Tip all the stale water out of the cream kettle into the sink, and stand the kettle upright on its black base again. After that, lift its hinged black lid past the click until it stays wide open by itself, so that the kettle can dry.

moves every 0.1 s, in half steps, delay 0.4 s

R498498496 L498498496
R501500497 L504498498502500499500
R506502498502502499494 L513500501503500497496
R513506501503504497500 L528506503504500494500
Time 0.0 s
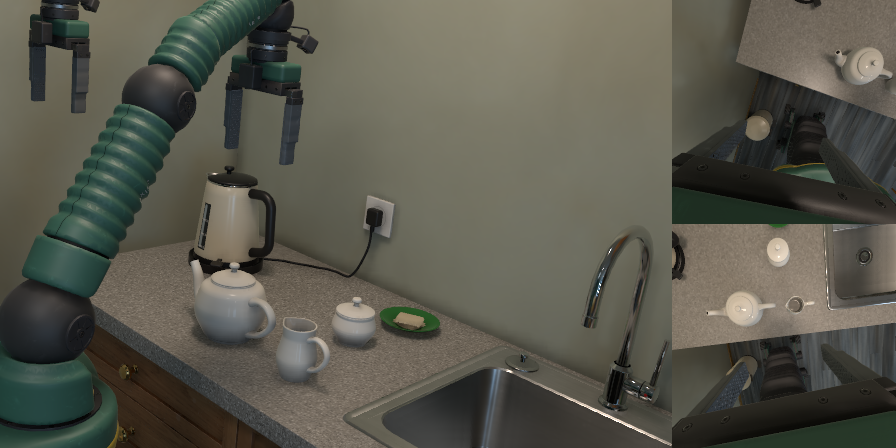C516 R474569573500600500580500440110e445541512 L380566612500600500580500439110e353527545

R519510503504506494494 L544512507507500491495
R524516505505508491500 L562516513512502486500
R528518505507508491495 L579520516516502482494
R531520506507508491500 L593524519517502480500
R534520507507510491494 L603528523520502476495
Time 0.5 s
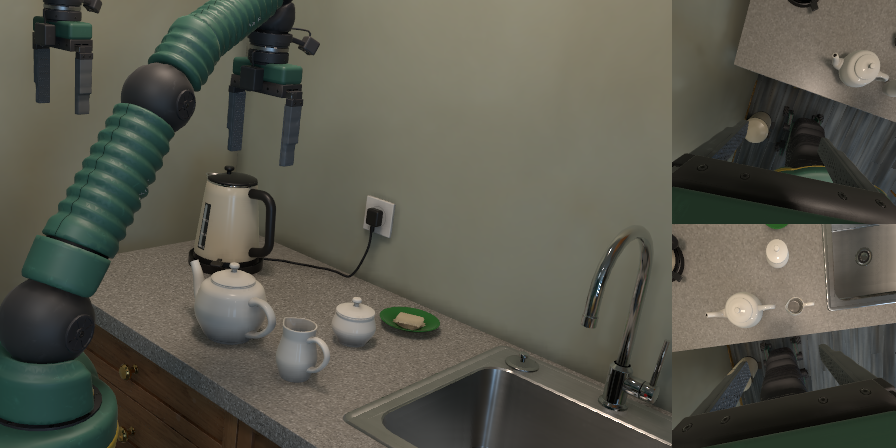C516 R475570573501600501579500439104e445541512 L383567613502600501580499439106e353527545

R533520510507510491500 L611530527521502474500
R532520508507510491494 L611530527521502474494
R532520508506510489500 L611528525521502474500
R532520508508510488494 L611528525521502474494
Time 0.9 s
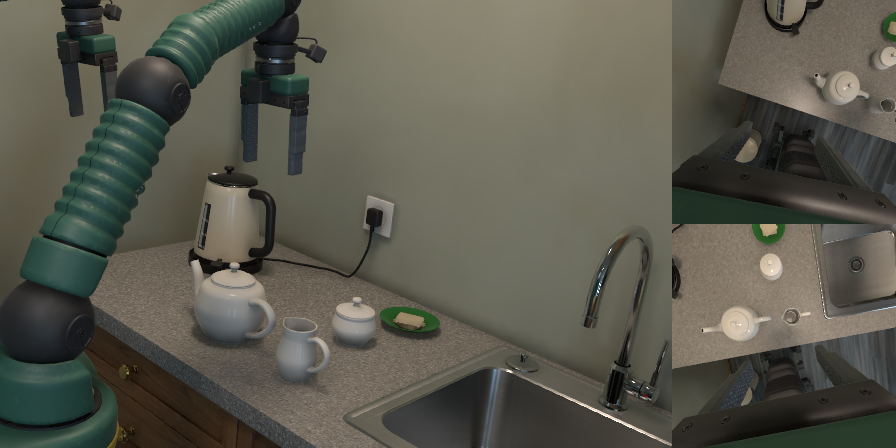C516 R481574575507600504575498434093e444538509 L398571617513599510579496438095e354527543

R530520509509508490500 L612526524522502471500
R532520508507508491494 L612526524522502471493
R534520507507510491500 L612524522522502471500
R532520508506510489494 L613522519524504470493
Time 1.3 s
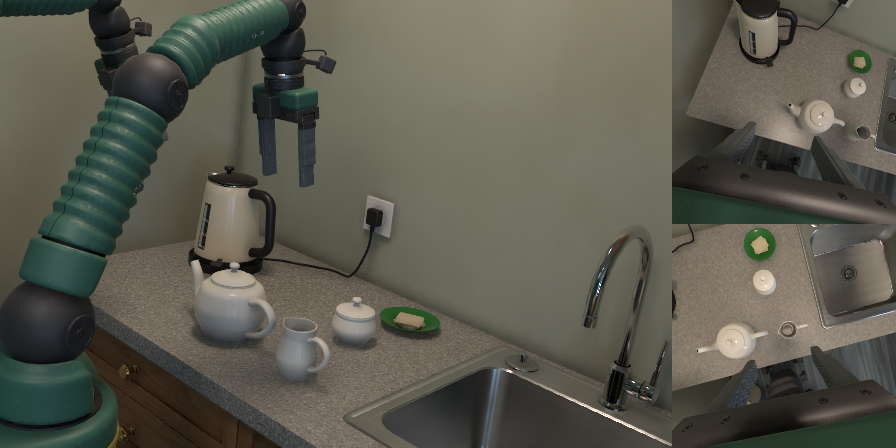C516 R488579577514599508570496429081e443537507 L421578623530593524577491436084e355527543

R531520506506510489500 L612520518526504469500
R529518507507508491495 L611518516526502469493
R530518509507508491500 L613516515525502467500
R532520508507510491494 L613516515527502467494
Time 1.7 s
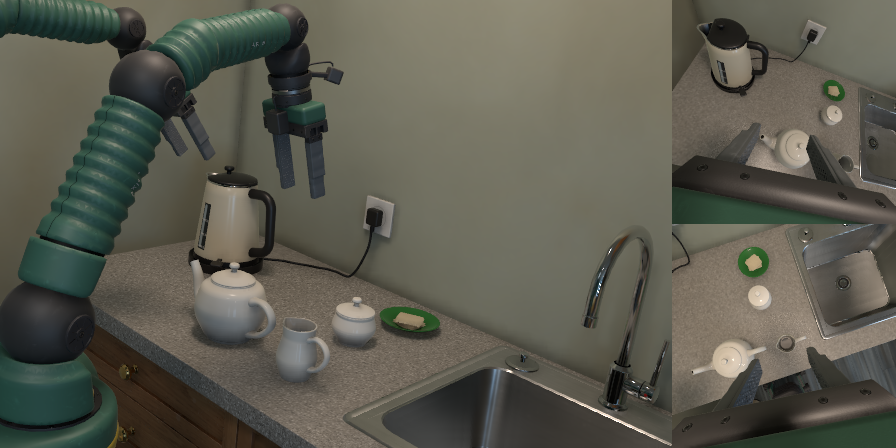C516 R496585580522597512564494423064e442536506 L447585628549579537573486433065e361529546

R532520508507510491500 L608514513526502469500
R532520508507510491495 L600512510524502470496
R529518507506508489500 L584510508521502474500
R525514507507508491500 L566508507517502480500
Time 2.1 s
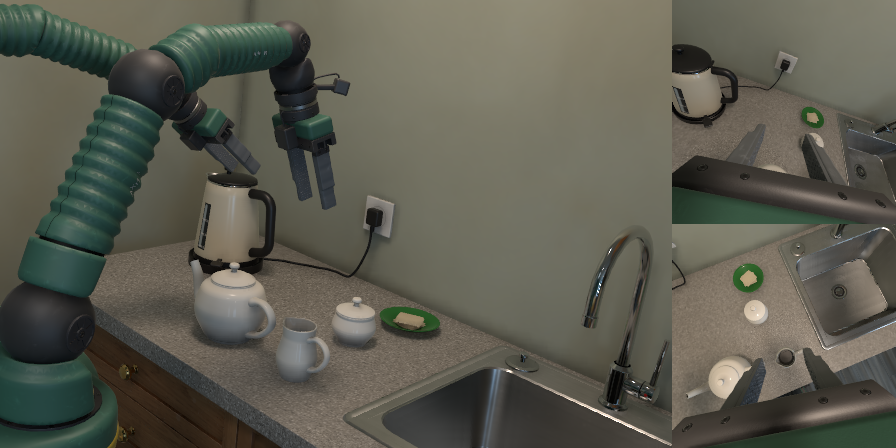C516 R501589582529595514559494420058e442536506 L467589632562562547569483430057e366531550

R517510504506506493500 L546504506513502486500
R510506502502504495500 L529500503509502490500
R504502500 L513498501504500494500
hold
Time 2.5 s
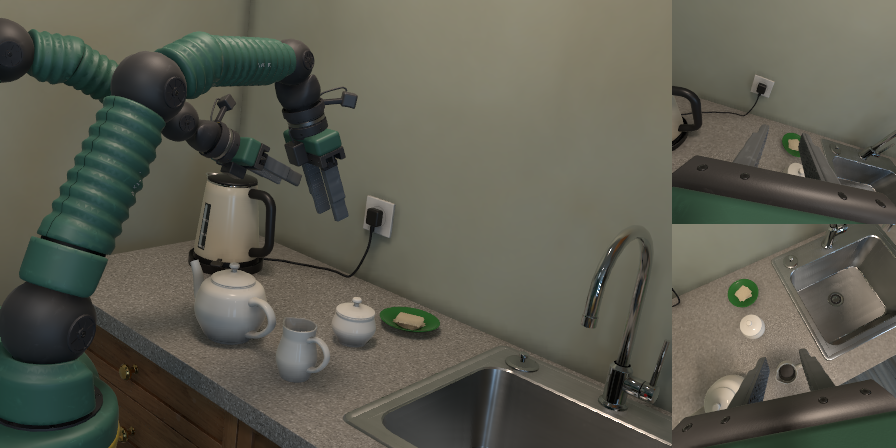C516 R509593584536592516553493415047e442537506 L488593635573541554565482426047e379537554

L499498498
hold
hold
hold
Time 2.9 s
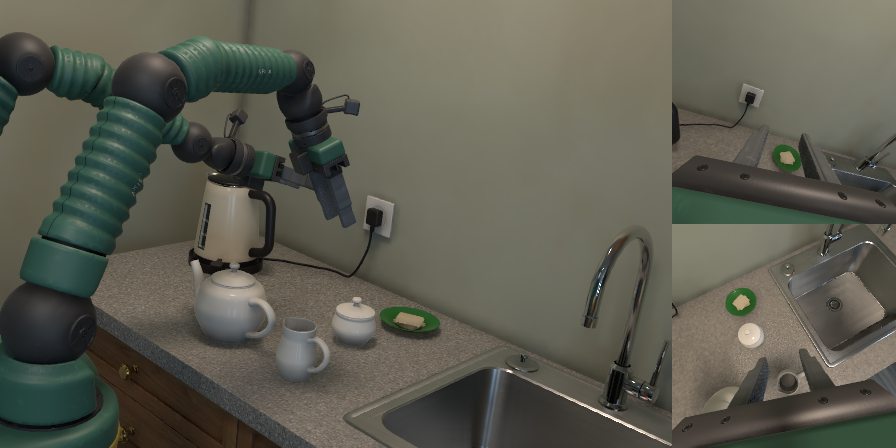C516 R512596585540590516550493414047e442537507 L496594636576532556563482424047e384541556

hold
R495494498 L496494500
hold
L497494497
R497496497
hold
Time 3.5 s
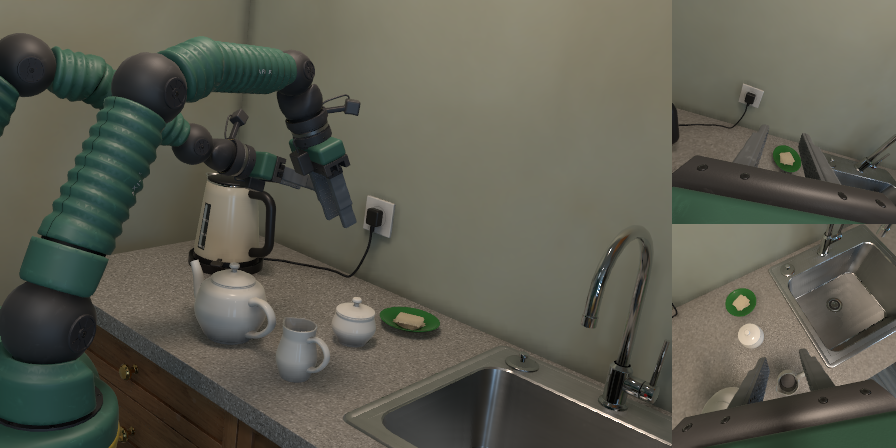C516 R512596585540590516550493414047e442537507 L496594636577532556563482425047e385541556

hold
L497496499 B500500501
B502500507
B507500519
B511500533
B515501546
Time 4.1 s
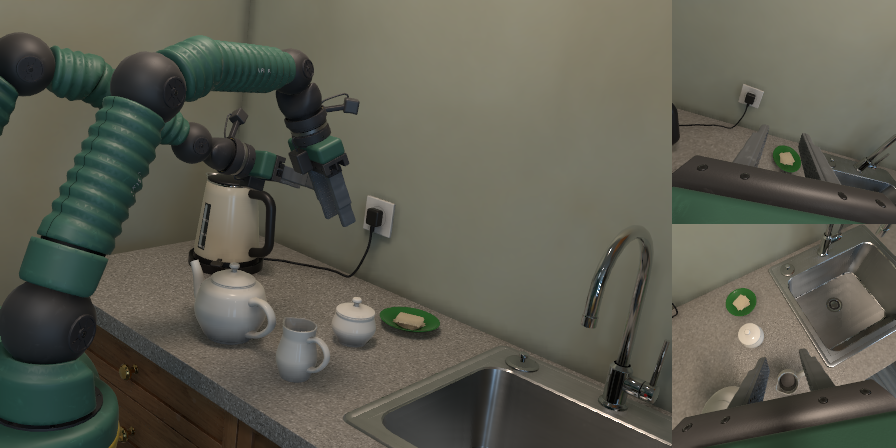C516 R511595585540590516550493414047e442537507 L496594636576532556563482425047e384541555

B519502556
B522502564
B523501570
B524501574
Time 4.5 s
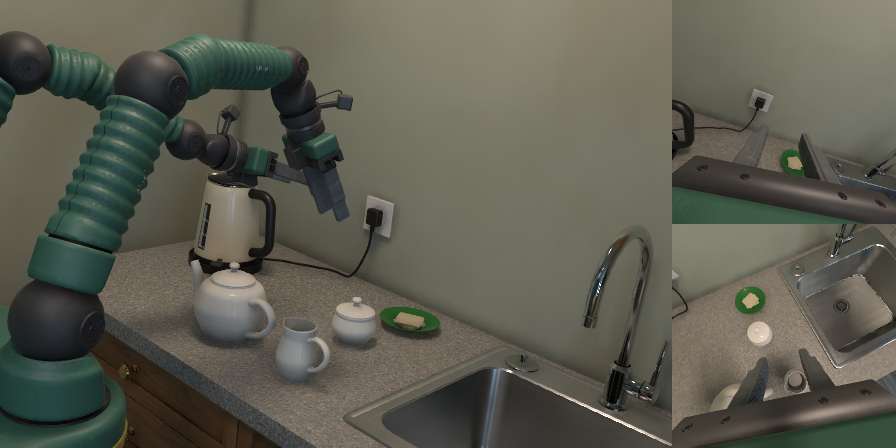C516 R507595593539590519555494417047e443537513 L489593643573531560567482428047e382541558

L497496497502500499500 B525502574
B524502571
B522502566
B519501558
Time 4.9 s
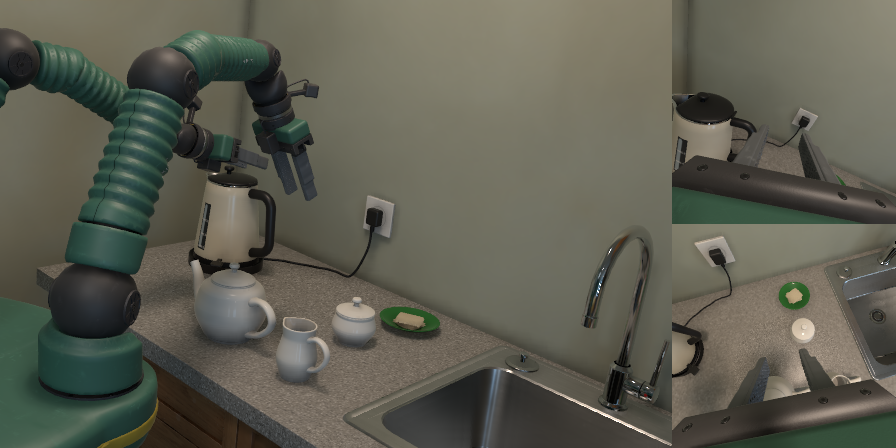C516 R490595625535590525569493428047e441537533 L462594670561532573579482442047e373541566

B515501547
B511501535
B507500522
hold
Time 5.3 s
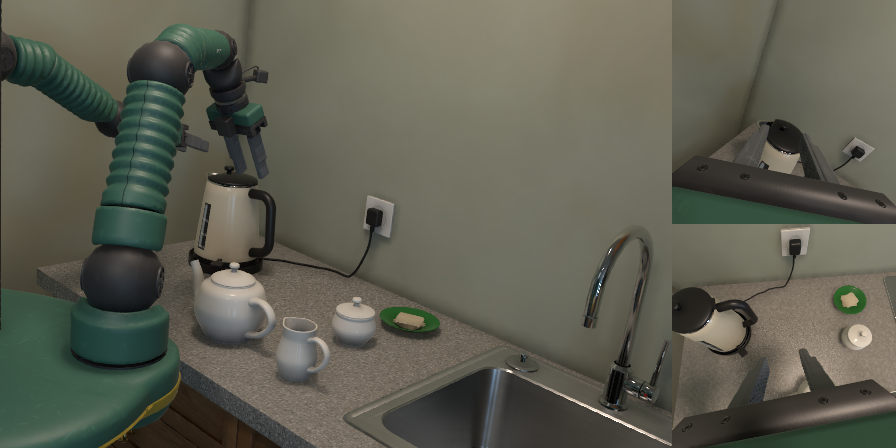C516 R460596658528590533584493447047e434537558 L422594696542531585591482462047e360541573

hold
hold
hold
hold
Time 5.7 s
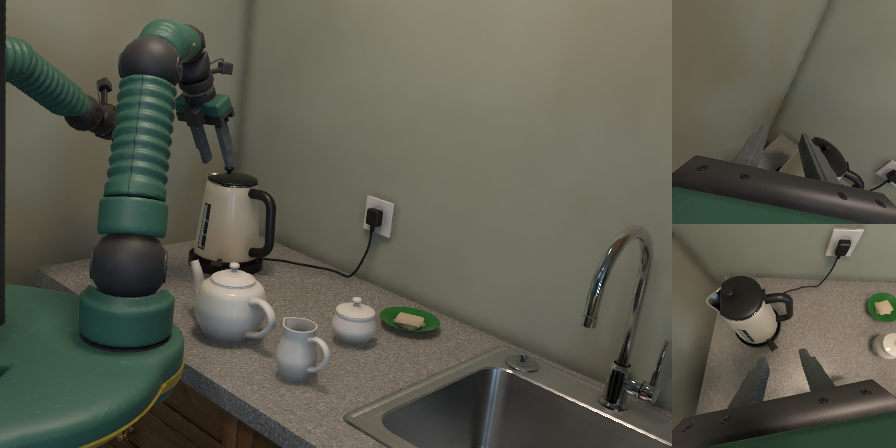C516 R446595668525590535589493455047e431537565 L405594703534531589594481471047e355541574

L497498499
hold
hold
R501498497
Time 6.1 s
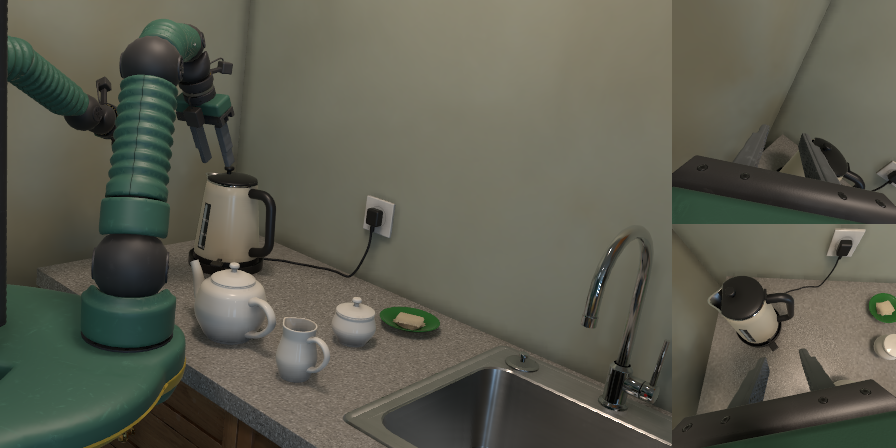C516 R447595667525590536589493455047e431537565 L406593702534531589594482471047e356541574

R506504504502502499500 L501498497503504501500
R514512512 L501498497505508502500
R526524526506504498500 L504502498509514505500
R538538538507506497500 L507502497513520505500
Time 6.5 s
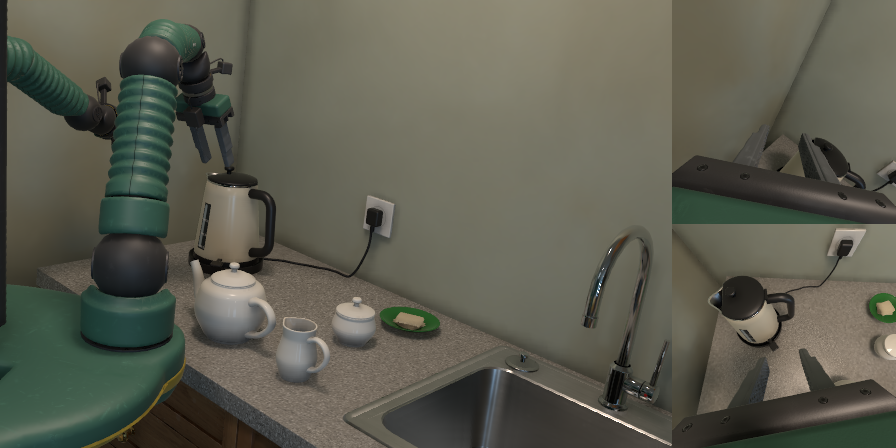C516 R447595668525590535589493455047e431537565 L406594702534531589594482471047e356541574

R550550551509510496500 L511502495516526506500
R557556556511510495500 L515500494518530507500
R557560556511508495500 L514500492518530507500
R552562550509506496500 L512500493516526506500
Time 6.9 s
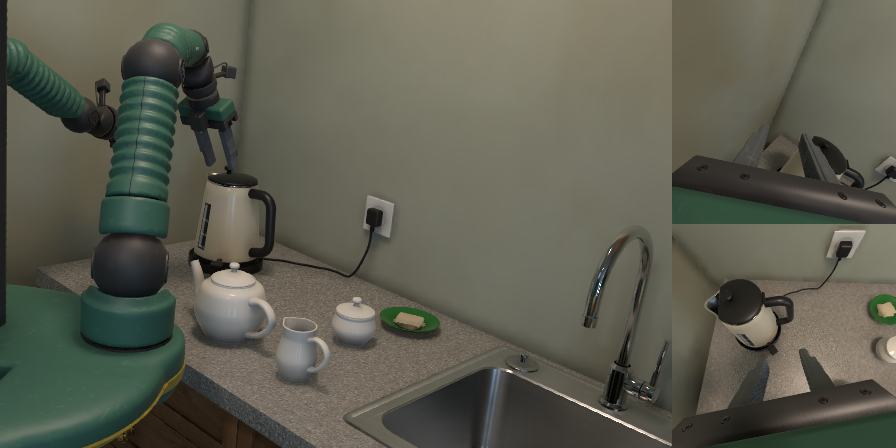C516 R450598671526589537588494453047e431538567 L406594702538529588593485465047e352541576

R544556542506506498500 L508498492512520503500
R531550532504504498500 L504498494507514501500
R519536520
R509522511
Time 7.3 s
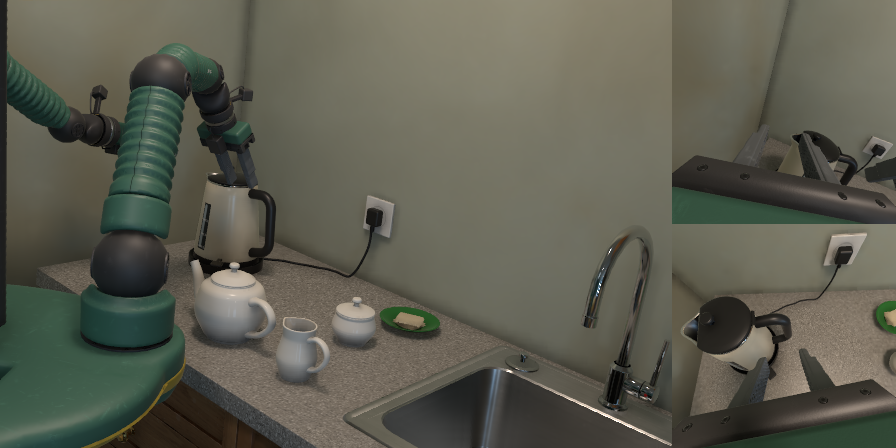C516 R461610682531586540585494447047e433545576 L409595701553521582585495447047e342544582

R503508503
hold
hold
R499496498
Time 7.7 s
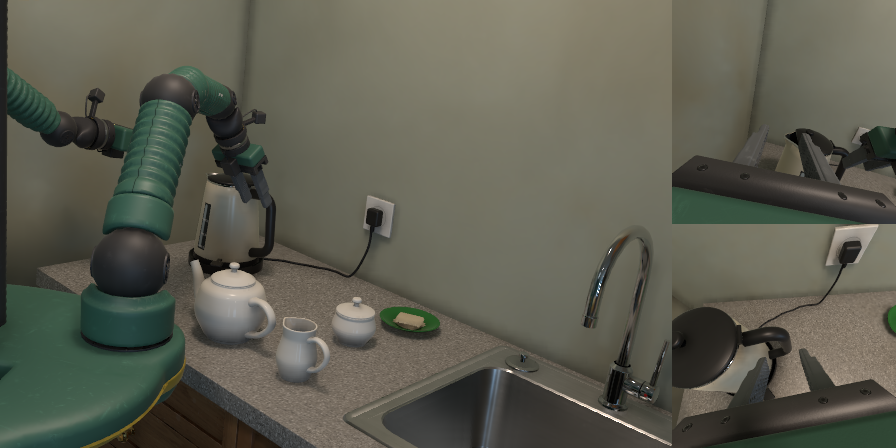C516 R468622690533585541583494444047e435554585 L410595701561517578579499439047e337547585

hold
R502500499
R505506502
R509516507
R517528514
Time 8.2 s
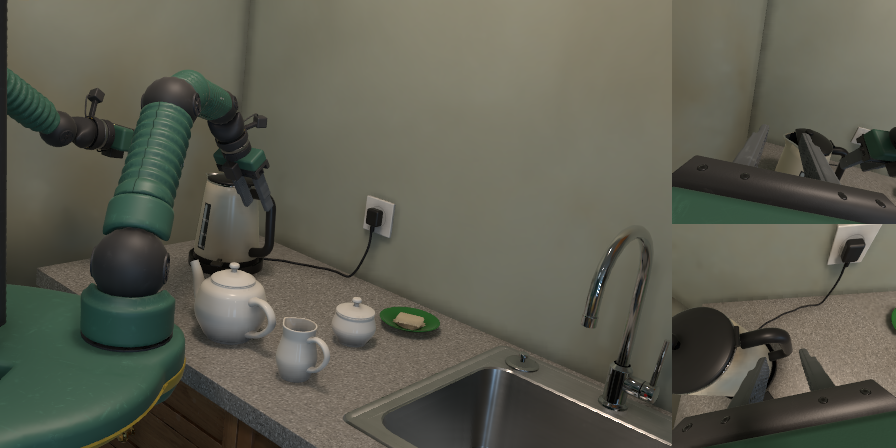C516 R468623691533585541583494444047e435554585 L410595701561517578579499438047e337547585

R524540520
R525546524503498501500
R525548522
R522544521
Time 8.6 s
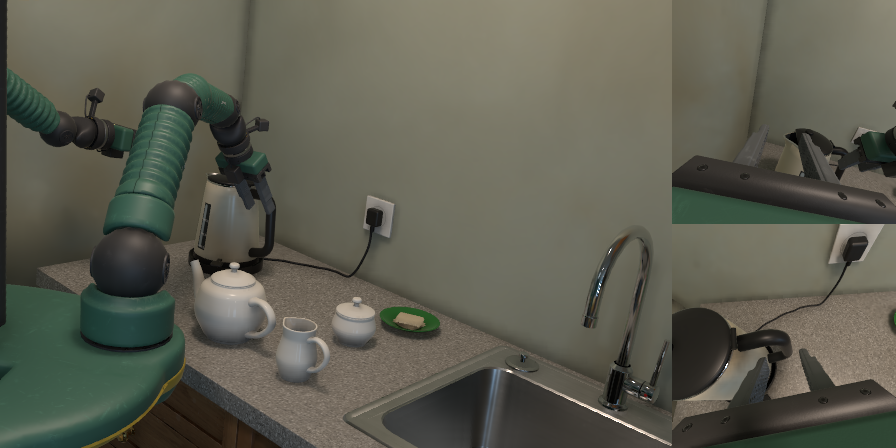C516 R470626692533585541583494444047e436556586 L410595701561517578579499439047e337547585

R516538517
R513530514
R507522510
R504512505
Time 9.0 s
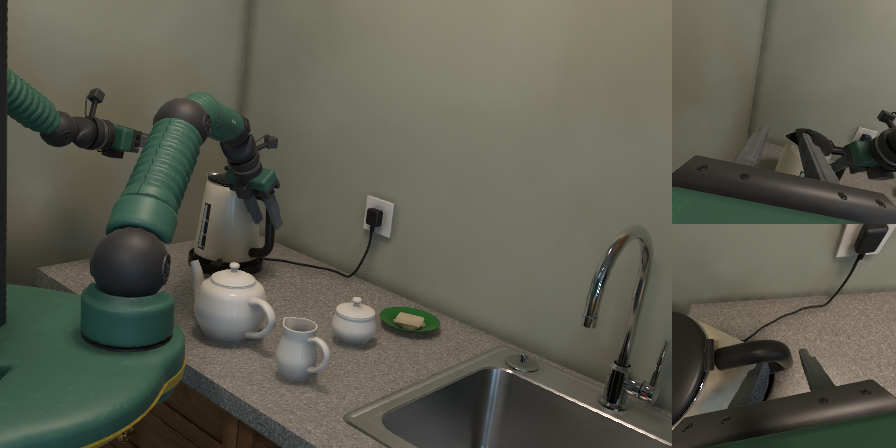C516 R475636697533585542583495445047e439563591 L410595701561517578579499439047e337547585

R502504499
hold
hold
hold
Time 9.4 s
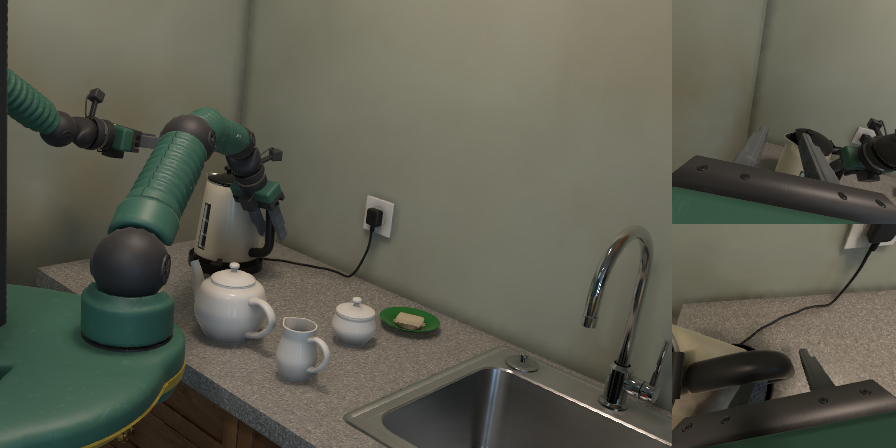C516 R478643701532585542583495445047e442571595 L410595701561517578579499439047e337547585

R499496498500500500460
R499496498500500500460
R498496496500500500460
R498496496500500500468
hold
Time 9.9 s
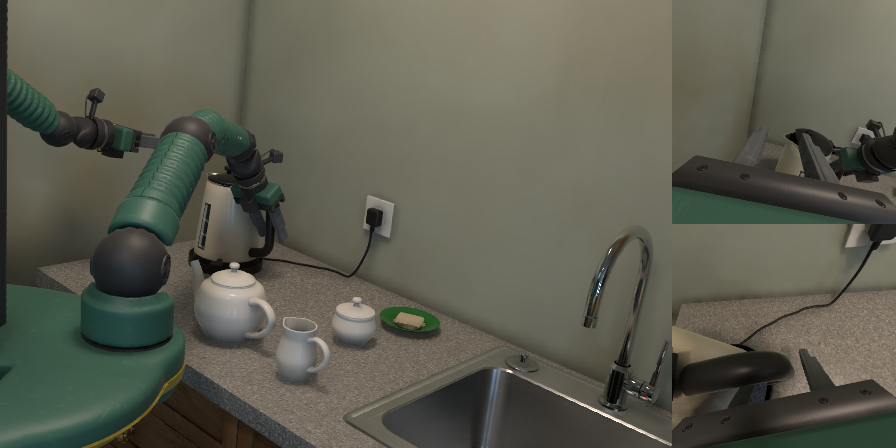C516 R478643701533585542583495445047e442571595 L410595701561517578579499439047e337547585

hold
L500496496
hold
hold
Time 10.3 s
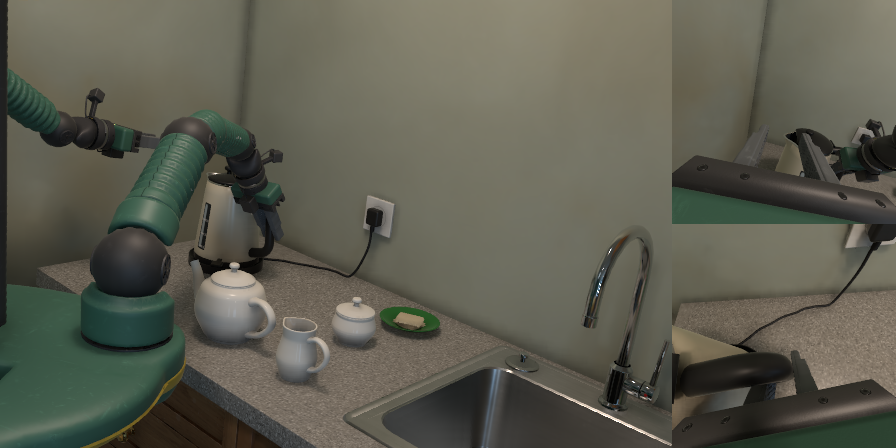C516 R478643701533585542583494445023e442572596 L410595701561517578579499439047e337547585

hold
R498494496
R499492498
R498484496503500501500
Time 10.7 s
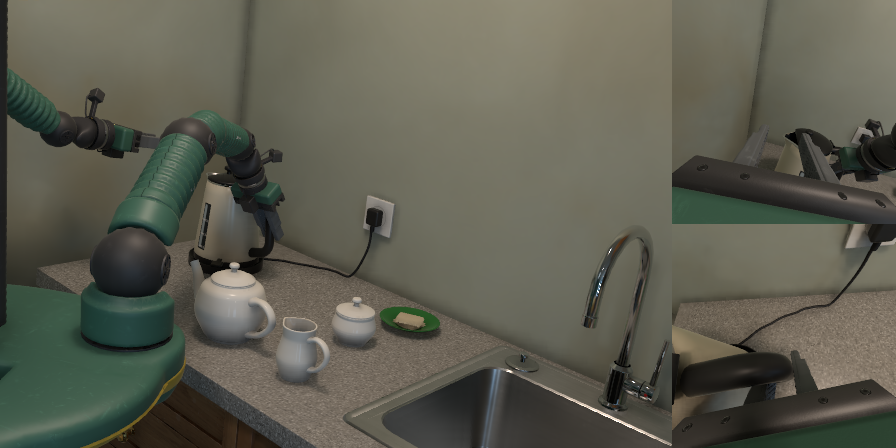C516 R478643701533585542583494445023e442572596 L410595701561517578579499439047e338546585

R498476496
R500462496
R499450494
R499440492506500504500 L497494493503500501500
R499434487504500505500
R501424482504500505500
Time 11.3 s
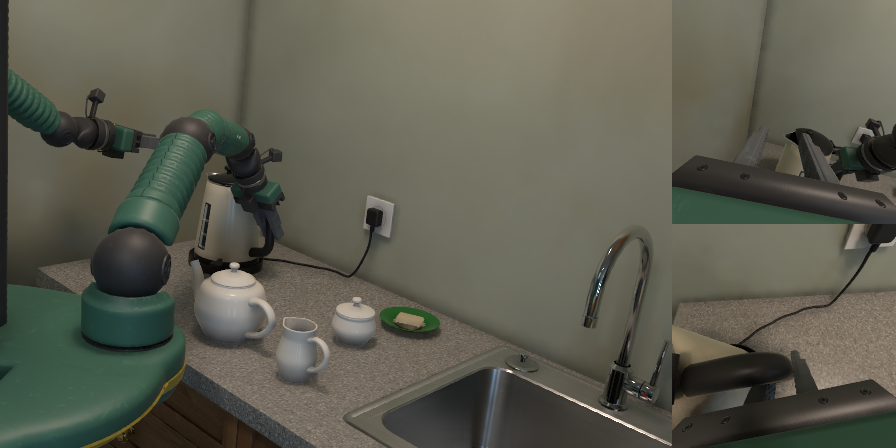C516 R478642700534585541583493445023e441572595 L410595701561518578579499439047e338546585

R505420476503500503500
R511420469501500502500
R514422466501500502500
R514426466501500502500
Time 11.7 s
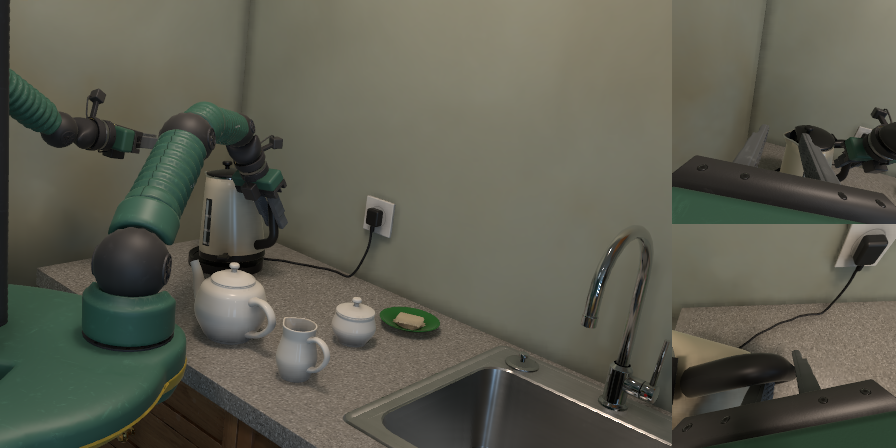C516 R479634700537584539583490445028e441569594 L411596701561517578579500438047e338546585

R512438467501500502500
R507452475501502502500
R503464481
hold
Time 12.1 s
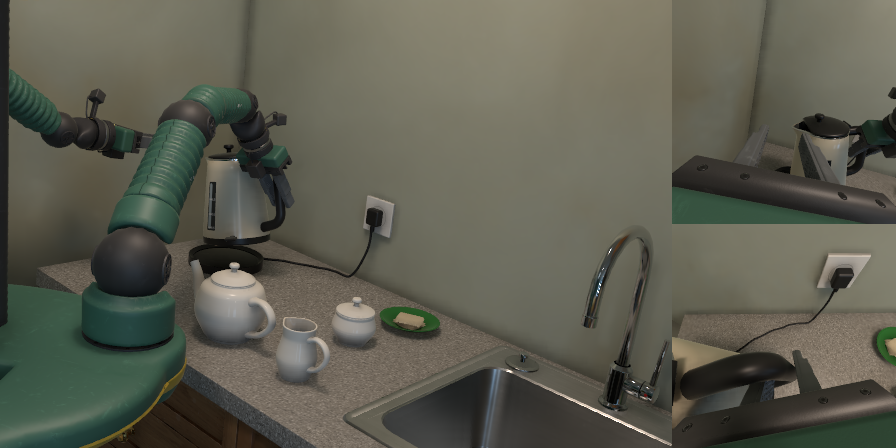C516 R483620695540584538583485446028e441563591 L410596701561517578579500438047e338546585

hold
hold
hold
R493486494506498508500
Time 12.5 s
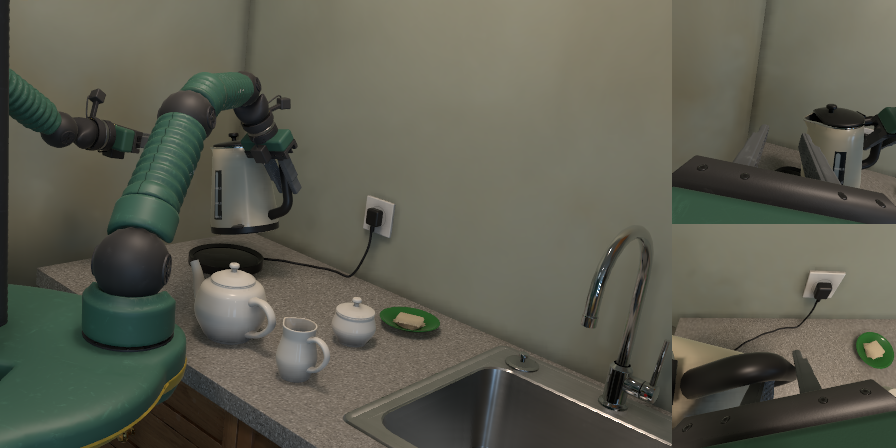C516 R485612691543583535582481445028e441559588 L411595701561517578579500438047e338546585

R493486494507500510500
R495484489
R499484483506502508500
R507478471505504507500
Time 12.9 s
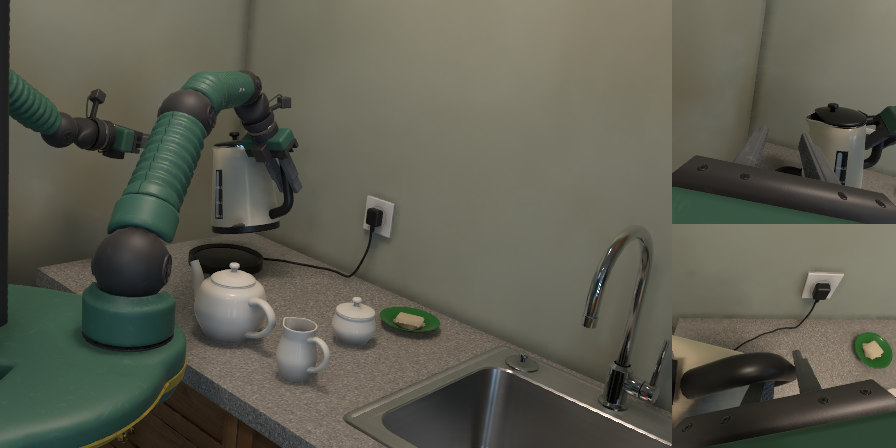C516 R486611690543583535582481445028e441559588 L411596701561517578579500439047e338546585

R512470458502506506500
R520460439502508504500
R529454425501512502500
R536448411499514503500
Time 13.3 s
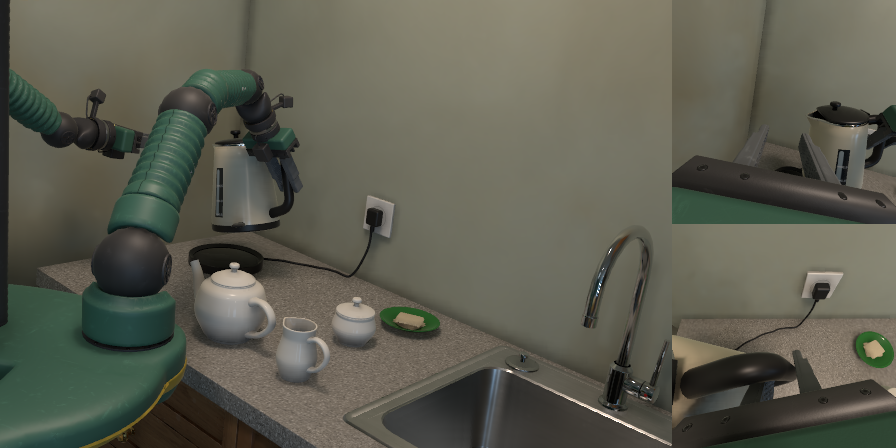C516 R486611690542583536582483445028e442557587 L411596701561517578579500438047e338546585

R540448400499516503500
R544452394499516503500
R545458392499518503500
R544464390501518502500
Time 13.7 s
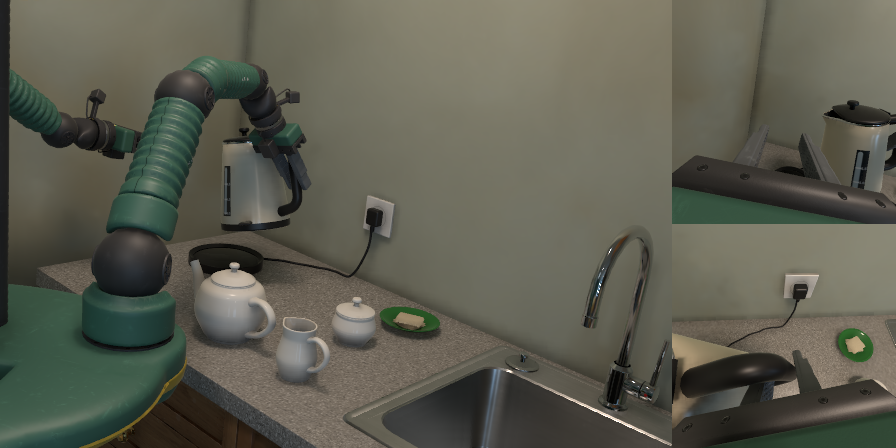C516 R492606679546583532578480441028e441549580 L411596701561517578579500438047e338546585

R544472390502516504500
R544478388502516504500
R544482388502516506500
R544486388502516506500
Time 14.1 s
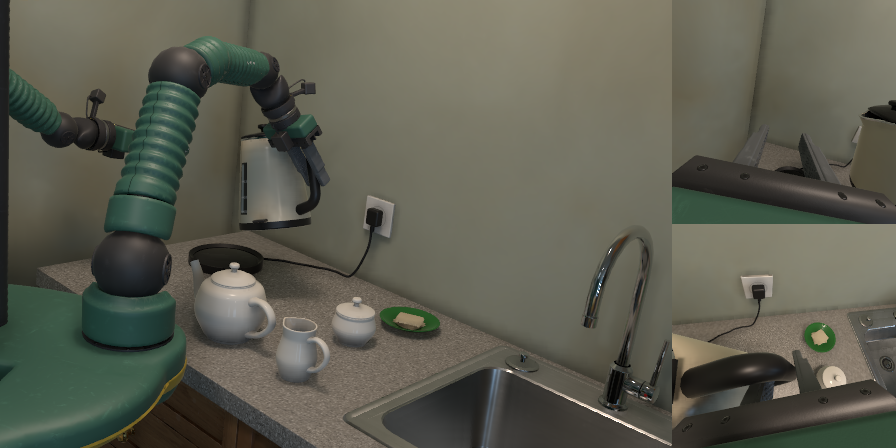C516 R502598659551583524570476433028e440539568 L411595701561517578579500438047e338546585

R544486388502516506500
R544486388503518503500
R542486389504518505500
R541486387504516505500
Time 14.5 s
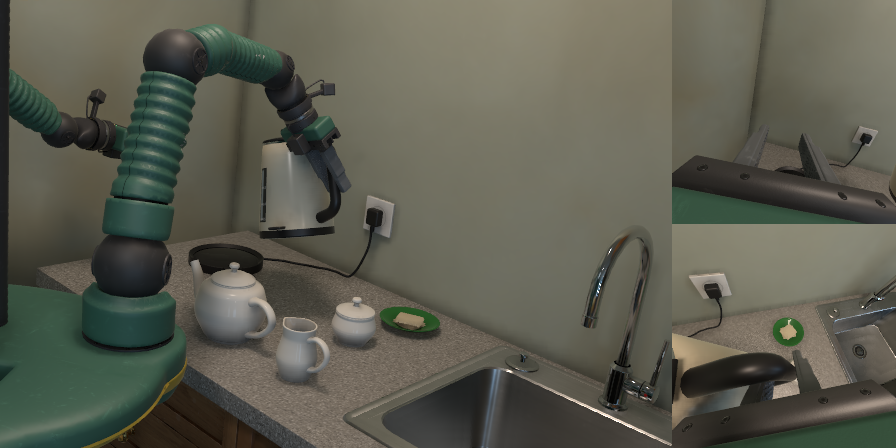C516 R513595637555582516562473427028e441532555 L411595701561517578579500438047e338546585

R542486389504516505500
R544486388503516503500
R543486391503516503500
R542484389503516503500
